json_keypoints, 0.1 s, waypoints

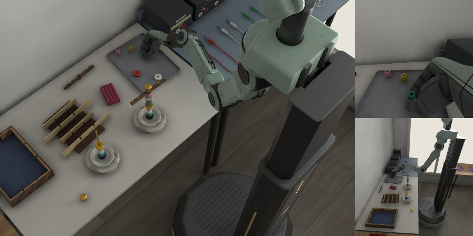R 717 -109 25, 23 53 -82, 92 -39 0, 7, tips 20 37 149, 21 73 151, 8 52 90, -13 48 80. Base. Camera -325 785 1726, 35 -38 -85, -71 -70 2
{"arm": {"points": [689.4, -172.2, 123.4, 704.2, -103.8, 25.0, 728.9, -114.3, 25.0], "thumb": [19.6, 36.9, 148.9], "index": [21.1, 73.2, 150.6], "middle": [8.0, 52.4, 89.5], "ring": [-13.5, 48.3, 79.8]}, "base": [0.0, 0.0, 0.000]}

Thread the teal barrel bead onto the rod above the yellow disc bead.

{"arm": {"points": [689.8, -173.5, 123.2, 707.3, -105.6, 25.3, 725.7, -113.5, 25.1], "thumb": [20.6, 46.8, 145.9], "index": [23.1, 64.1, 147.6], "middle": [8.0, 51.4, 85.5], "ring": [-13.5, 48.3, 75.8]}, "base": [0.0, 0.0, 0.001]}
